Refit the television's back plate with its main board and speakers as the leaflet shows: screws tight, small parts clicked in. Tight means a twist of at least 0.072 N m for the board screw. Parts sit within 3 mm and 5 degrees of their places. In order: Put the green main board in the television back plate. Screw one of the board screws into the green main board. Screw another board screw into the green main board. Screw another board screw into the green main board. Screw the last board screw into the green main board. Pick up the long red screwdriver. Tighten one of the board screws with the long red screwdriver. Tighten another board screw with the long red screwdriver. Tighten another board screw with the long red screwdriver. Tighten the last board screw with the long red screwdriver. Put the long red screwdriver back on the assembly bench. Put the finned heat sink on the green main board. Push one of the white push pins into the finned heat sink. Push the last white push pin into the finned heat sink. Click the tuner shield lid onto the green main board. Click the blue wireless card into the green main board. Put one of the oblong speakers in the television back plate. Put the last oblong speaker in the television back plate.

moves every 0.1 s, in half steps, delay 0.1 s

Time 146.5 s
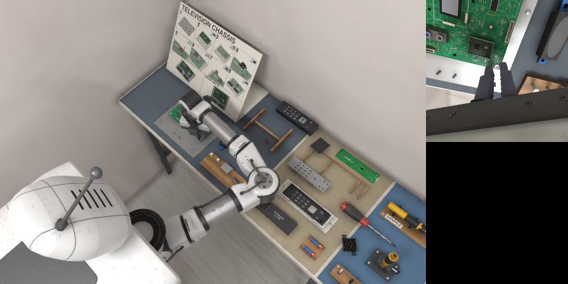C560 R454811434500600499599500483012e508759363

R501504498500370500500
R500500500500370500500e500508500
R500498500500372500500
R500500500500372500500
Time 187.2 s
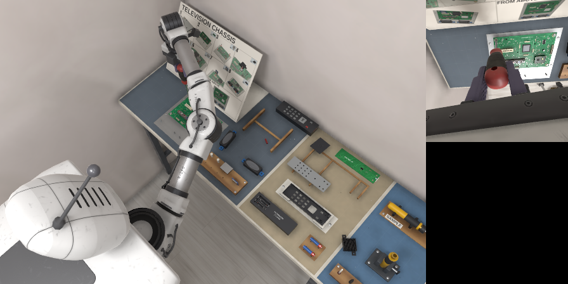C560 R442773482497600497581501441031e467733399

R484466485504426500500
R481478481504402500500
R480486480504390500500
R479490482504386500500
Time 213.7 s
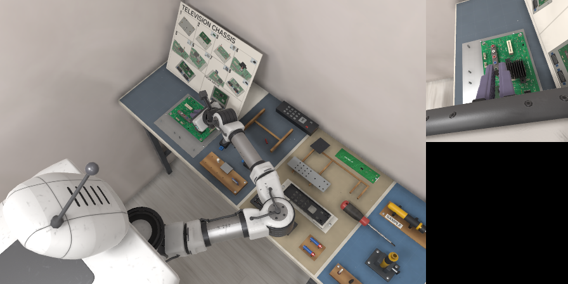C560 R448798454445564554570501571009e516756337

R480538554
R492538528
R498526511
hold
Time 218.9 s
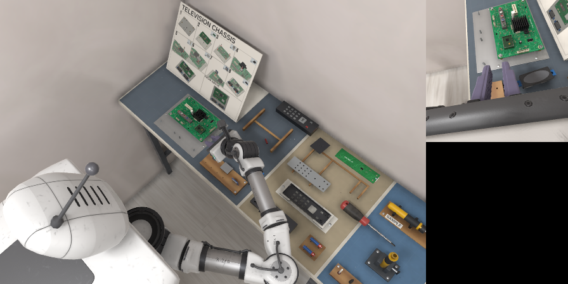C560 R465796419445563555571500570019e515762302

R520540454
R512538474
R504524490
R502510497
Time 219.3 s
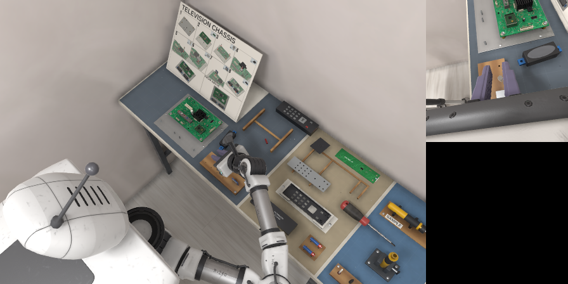C560 R469803411445563555571501571019e510768290

hold
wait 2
R501516503
R499530502
R499534502
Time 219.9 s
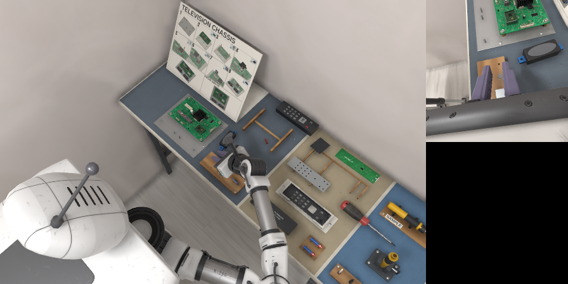C560 R469804411445563554571501571019e510769289

R500528500
R500516500
hold
hold
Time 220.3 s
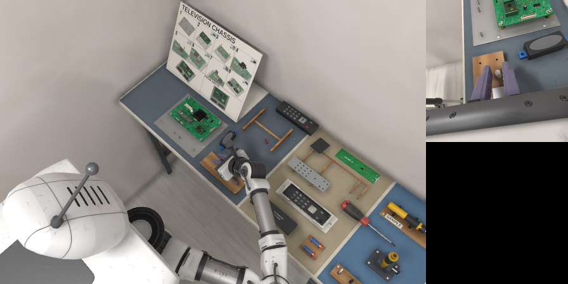C560 R469810411445563554571501571019e510772289

R500500500498500499482
hold
R500500500500500500500
hold
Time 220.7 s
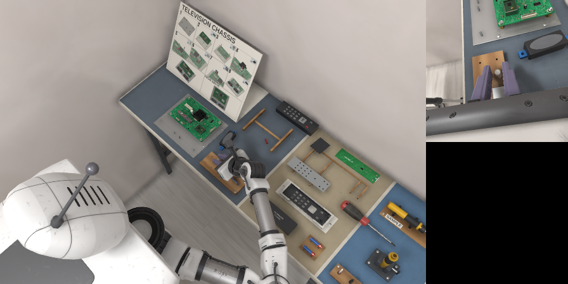C560 R469810411445564554571501571013e510771290

hold
hold
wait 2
R501478503
R499456509
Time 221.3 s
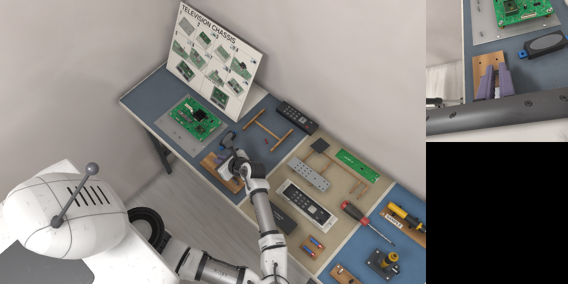C560 R469810411445563554571501571009e510771289

R494444525
R488446545
R483456572
R477466592
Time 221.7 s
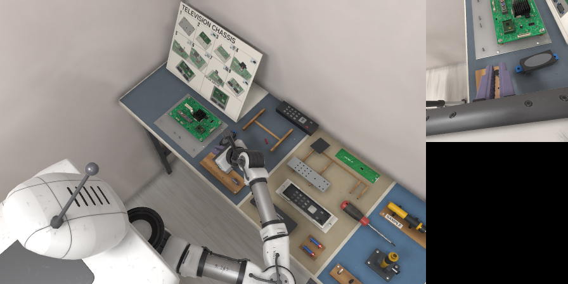C560 R468800417445564554571501571009e512766295

R473480606
R473492613
R472502615
R474512612
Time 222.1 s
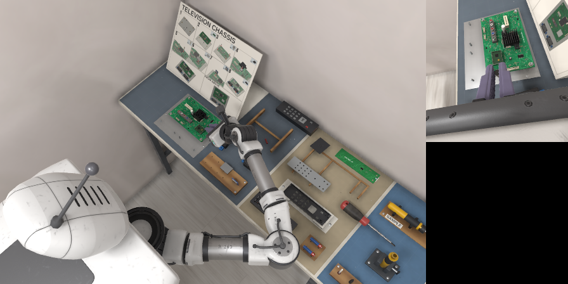C560 R463796438445564554570501571009e517761316

R477522599
R481530583
R487536554
R494538527
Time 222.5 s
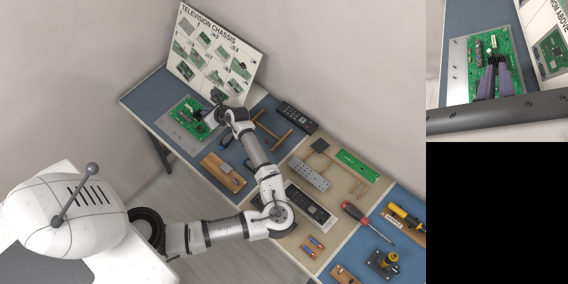C560 R458801457445564554570501571009e516762337

R501526510
hold
hold
hold
R501504498
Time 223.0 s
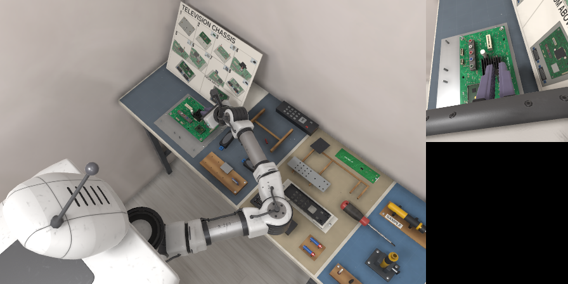C560 R458805459445564554571501571009e515764341

R499510497
R499514497
R500512500
R500508500
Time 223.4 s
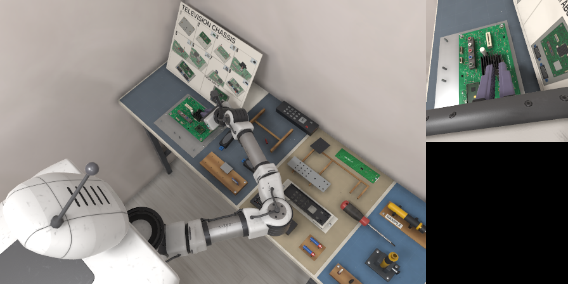C560 R458807459445564554571501571009e515765341

hold
hold
hold
R500506500
R500510500
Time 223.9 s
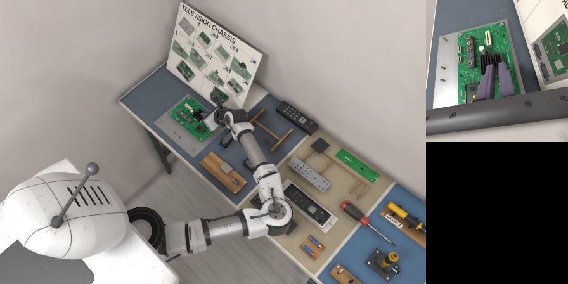C560 R458808459445564554571501571009e515766341

R500514500
R500514500
R500518500
R500520500
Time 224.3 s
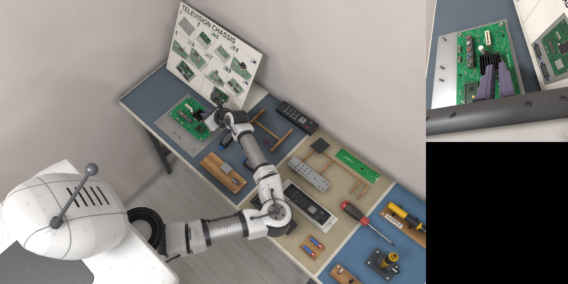C560 R458808459445563555571501571009e515767341

hold
hold
R500510500
R498504499
R498498499
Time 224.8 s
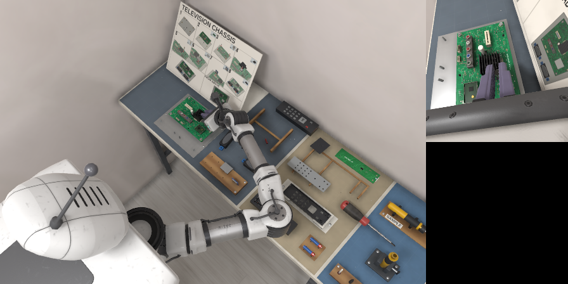C560 R458808459445563555571501571009e515767340

R498496499
hold
hold
R501494498500500500510
